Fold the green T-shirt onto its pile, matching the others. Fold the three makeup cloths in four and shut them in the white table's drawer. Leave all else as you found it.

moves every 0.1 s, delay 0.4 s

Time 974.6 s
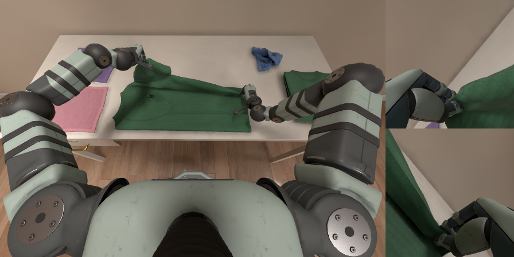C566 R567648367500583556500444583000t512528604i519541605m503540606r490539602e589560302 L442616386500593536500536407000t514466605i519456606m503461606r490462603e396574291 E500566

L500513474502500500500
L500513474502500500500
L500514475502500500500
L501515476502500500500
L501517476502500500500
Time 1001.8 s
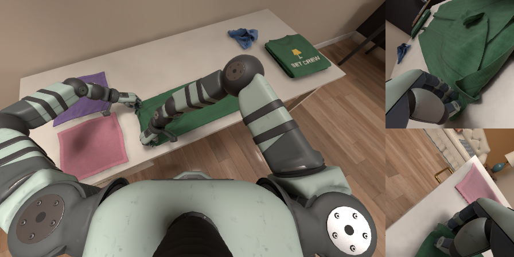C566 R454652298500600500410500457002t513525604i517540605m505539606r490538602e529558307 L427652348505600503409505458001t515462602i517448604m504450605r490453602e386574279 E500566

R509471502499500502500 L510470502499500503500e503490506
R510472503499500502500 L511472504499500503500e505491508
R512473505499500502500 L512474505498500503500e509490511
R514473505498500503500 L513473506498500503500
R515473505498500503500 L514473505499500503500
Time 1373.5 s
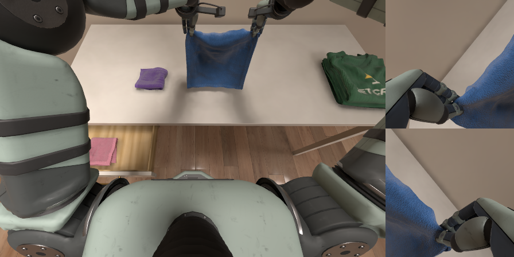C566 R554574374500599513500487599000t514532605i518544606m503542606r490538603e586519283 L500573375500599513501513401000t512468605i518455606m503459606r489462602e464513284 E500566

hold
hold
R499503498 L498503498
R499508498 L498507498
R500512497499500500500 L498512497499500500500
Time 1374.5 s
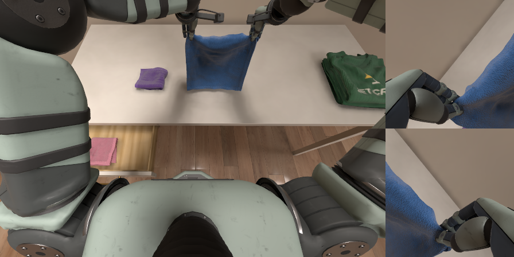C566 R554580374500599512500488599000t514532605i518544606m503542606r490538603e587520283 L499579374500599512501512401000t512468605i518455606m503459606r489462602e463514285 E500566

R499512486499500500500 L499513486
R499512487498500500500 L499513487498500500500
R499513486 L499512486
R500513486498500500500 L499512485499500500500
R500511486 L499511485499500500500
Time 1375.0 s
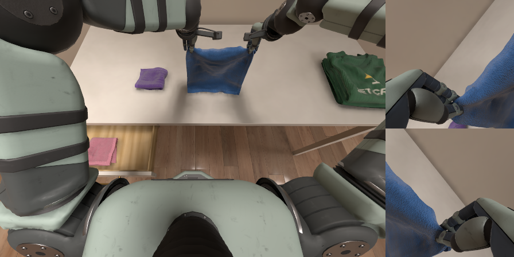C566 R554588368499600510499490600000t514532605i518544606m503542606r490538603e590522282 L499587368500599510501510401000t512468605i518455606m503459606r489462602e462513285 E500566

R499511485499500500500 L499512486498500500500
R499512486499500499500 L499513486
R499512486498500499500 L499513486499500500500
R499513486498500500500 L499513486498500500500
R499512487 L499512487
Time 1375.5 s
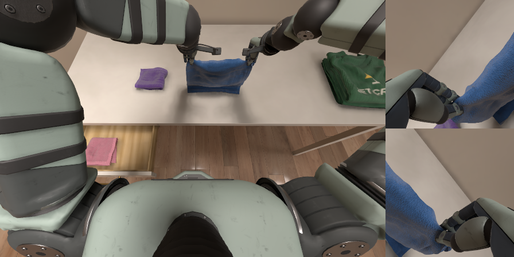C566 R554595360499600507499493600000t514532605i518544606m503542606r490538603e593523281 L499594361500600507501507400000t512468605i518455606m503459606r489462602e461512284 E500566

R499513487499500500500e506508501 L499513487499500500500e498504504
R499513486498500500500 L499513486499500500500
R499514487 L499514487498500500500
R499513488499500500500 L499513487
R499513488499500500500 L499513488499500500500
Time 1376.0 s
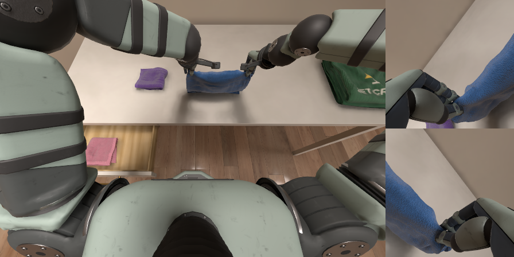C566 R554602353500600504499496600000t514532605i518544606m503542606r490538603e596525281 L499601354500600505501505400000t512468605i518455606m503459606r489462602e461513285 E500566

R499514488498500500500 L499514488498500500500
R499514488 L499515488
R499514489498500500500 L499515489499500500500
R499512491 L500511491499500500500
R499508493 L499508493
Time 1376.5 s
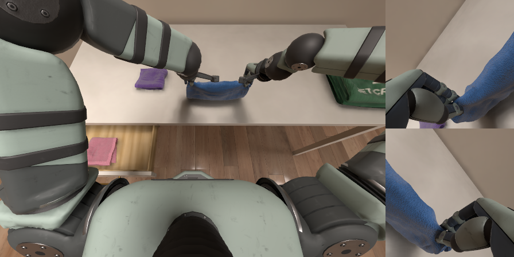C566 R554610347500600501500498600000t514532605i518544606m503542606r490538603e598528281 L499609348500600502501502400000t512468605i518455606m503459606r489462602e462514286 E500566

R499503496 L499504496
hold
hold
hold
R499502497 L499502499499501499500
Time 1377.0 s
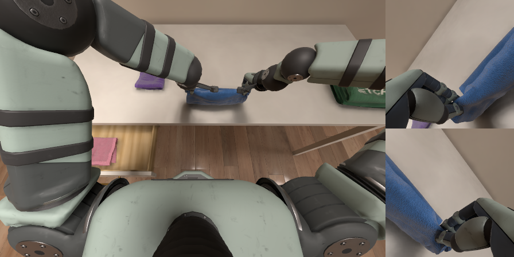C566 R554616343500600500500500600000t514531605i518544606m503542606r490538603e599529282 L499615344500600500501500400000t512468605i518455606m503459606r489462602e464516288 E500566

R500506495500501500500 L499506499
R501511494500502500500 L499510499500502500500
R501513496500503500500 L500513499501503500500
R501512502 L500513504
R501509509 L499510509500501500500
R500507513 L500507513
R500506514 L500506514
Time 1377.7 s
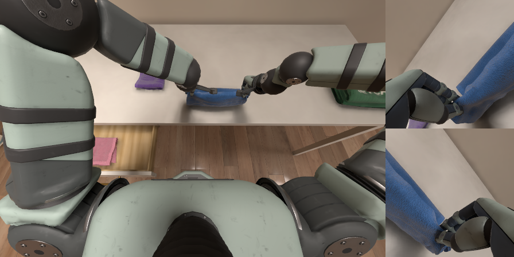C566 R555620341500600500502500600000t514531605i518544606m503542606r490538603e599531284 L500618344500600500498500400000t512468605i518455606m503459606r489462602e464518290 E500566

R500507514 L499507514
R500508514 L499508513
R500509513 L499509513
R500509512 L500510512
R500510511 L499511512
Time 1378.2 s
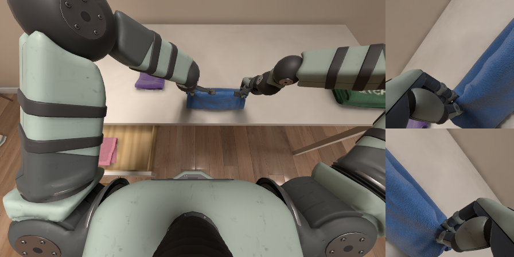C566 R555625347500600499503501600000t514531605i518544606m503542606r490538603e596534288 L500624350500600500497500400000t512468605i518455606m503460606r489462602e465524294 E500566

R500511511 L499511511
R499511511 L499511510
R499511510 L499512510
R498512510 L499512510e498518511
R499513510e495514510 L499513509e494520512
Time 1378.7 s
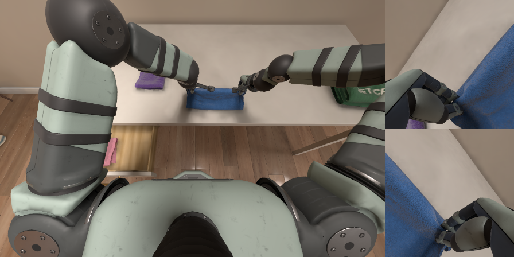C566 R556630355500600499503501600000t514531605i518544606m503542606r490538603e594539292 L500629358500600500497500400000t512468605i518455606m503460606r489462602e466531299 E500566

R499513509 L499513509e496520510
R499512508 L499513508
R499510506 L499510506
R499507503 L499507504
R500503501 L499503501
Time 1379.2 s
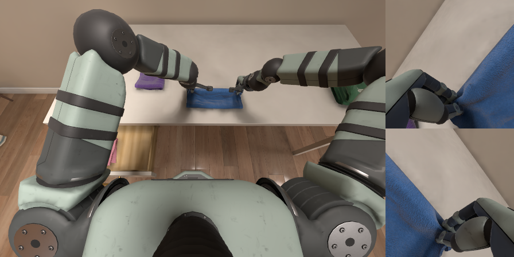C566 R556638361500600499503501600000t514531605i518544606m503542606r490538603e591545297 L500637364500600500497500400000t512468605i518455606m503460606r489462602e465540303 E500566

L499501499
R499499499
hold
hold
R499500502 L499500502
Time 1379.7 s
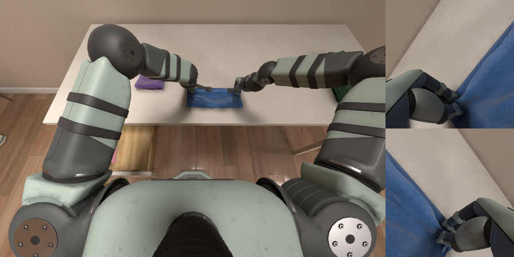C566 R556642364500600500503500600000t514531605i518544606m503542606r490538603e590547299 L500641366500600500497500400000t512468605i518455606m503459606r489462602e465543305 E500566

R499500505 L499500505
L499500504
hold
hold
hold
hold
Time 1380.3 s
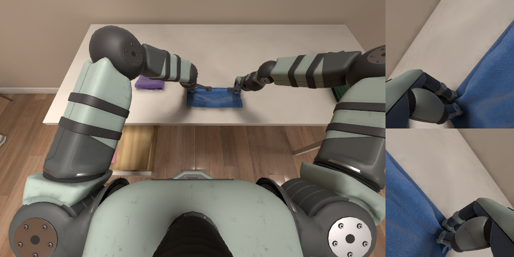C566 R556642365500600500503500600000t514531605i518544606m503542606r490538603e589547299 L500641368500600500497500400000t512468605i518455606m503460606r489462602e465544305 E500566

R499499501i497479489 L499499501t505465481m502512493
R499499502t502525488i498488494m501496496r499507501 L499499502t503476489i498514494m501503496r499493501
R499499503t500501498i499509501m500514501r499516501 L499499502t501499497i500493500m500487499r499483502
R500499503t499483500i500519500m500524501r499525500 L499499502t501517500i500482500m500476500r500474500
R499499502t499479499i501518499m501519499 L499499502t502521500i502482500m501480500r500482500
R499499502t499479500i501516498m501514498r501512499 L499499503t501521500i501483498m501485499r501491499
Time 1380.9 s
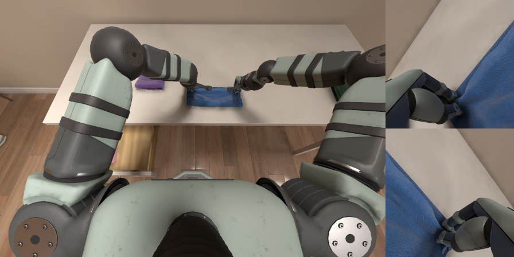C566 R556642366500600500503500600000t514532605i518544606m503542606r490538603e588548300 L500641369500600500497500400000t512468605i518455606m503460606r489462602e465544305 E500566

R499498503t500491499i500508499r501506499 L499499503t500509500i500492499r501494499
R500498503t500498500i500503500m500503500 L499499502i500497499
R500499502 L499499502t500499500m500499500
R499499502 L499499502i500501500
R499499502 L499499502
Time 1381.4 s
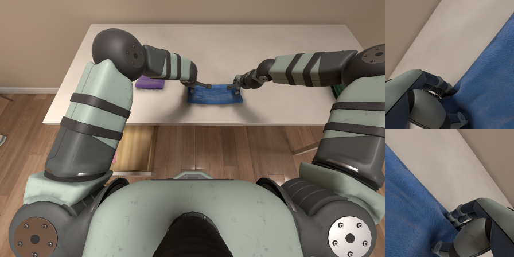C566 R556642368500600499503501600039t512513604i518565605m504564605r489564603e587548300 L500641371500600500497500400039t513487604i518435606m504436605r489438603e466545305 E500566

R499498502 L499499502
hold
R499499500
hold
hold
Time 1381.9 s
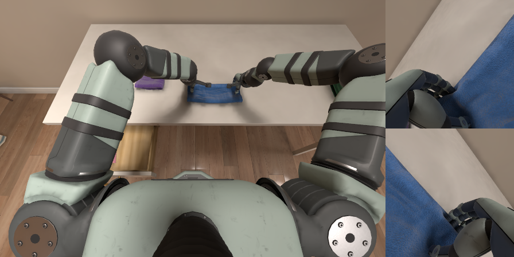C566 R556642370500600500503500600040t512513604i518566605m504566605r490566602e587548301 L500641372500600500497500400041t513487604i518434605m504434605r490434602e466546306 E500566

R499498502 L499498502
R499497505 L499497506
R499494508 L499494508
R499490509 L499491509
R499487507 L499487507
R499485504 L499485504
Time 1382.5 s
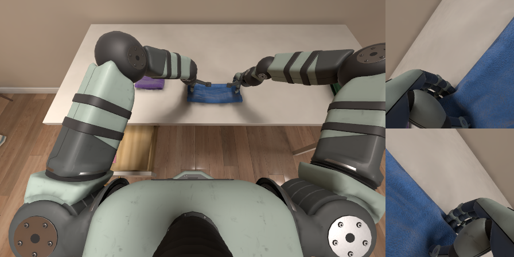C566 R556641371500600500503500600040t512513604i518566605m504566605r490566602e586548301 L500640374500600500497500400040t513487604i518435605m504434605r490434602e466547306 E500566

R499484502 L499484502
R499484501 L499485502
R499487501 L499488501
R499491501 L499491500
R499495500 L499495499
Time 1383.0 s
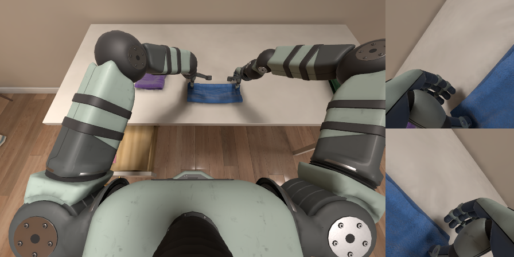C566 R556636375500600500503500600040t512513604i518566605m504566606r490566602e585545301 L500635378500600500497500400041t513487604i518434605m504434605r490434602e466545305 E500566

L499498499
hold
hold
hold
hold
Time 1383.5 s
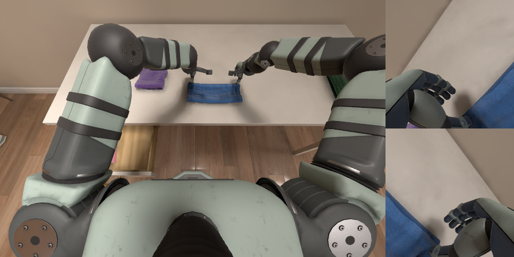C566 R556631376500600500503500600040t512513604i518566605m504566606r490566602e584543300 L500630379500600500497500400041t513487604i518434605m504434605r490434602e466543304 E500566

L499499498
hold
L499499498
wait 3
R498496498500496500500t500497500i500503500m500503500r500503500 L497496499500499500500
R497494497500492500500t500494500i500506500m500506500r500506500 L495493498
R495492495500488500500m500505500 L491489497
R493491494500484500500 L487486496
R492491494501482500500i500501500 L484485494500499500500
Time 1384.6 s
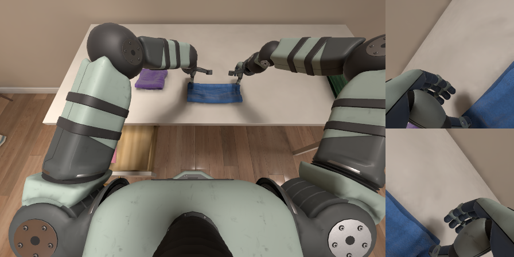C566 R556631376500600499502501600040t512513604i518566605m504566606r490566602e585543300 L500630378500600500497500400041t513487604i518434605m504434605r490434602e465542304 E500566

R491492494501482500500 L482485493
R491494494500482500500e505503499 L480487491500499500500
R490495495500482500500 L478488490
R489496495500482500500 L477489489500499500500
R489497494500482500500 L476490489
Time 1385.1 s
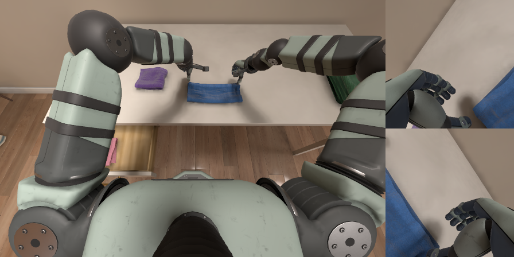C566 R553627374500600500475500597051t512507604i518572605m504571605r490572602e589541297 L494623377500600500498500400041t513487604i518434605m504434605r490434602e460535302 E500566

R488497493500482500500 L476491488
R488499494500482500500 L475492488500499500500
R489500494500482500500 L474493488
R489501494500482500500 L474494487
R488502495500483500500 L474494485
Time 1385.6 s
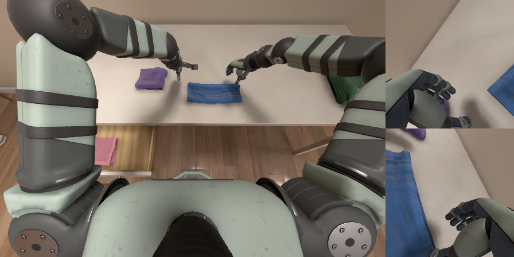C566 R547626371500600500444500583052t512507604i518572605m504571605r490572602e590541297 L482618372500600500500500400041t513487604i518434605m504434605r490434602e450526298 E500566

R488503495500483500500 L471494483
R487504494501482500500 L469495482
R486505493500482500500 L468495481
R486507494500483500500 L465496479
R486507494500483500500 L464496478e467495483
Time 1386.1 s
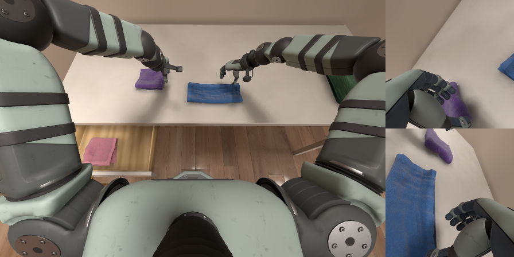C566 R541626369500600499419500559052t512507604i518572605m504571605r490572602e586543299 L468615364500600500501500400041t513487604i518434605m504434605r490434602e439520293 E500566

R486508494500483500500 L465496477
R486508494500483500500 L464497477
R486509494500484500500 L465497477
R487509495500485501500 L466498477
R490507496500488501500 L473499481
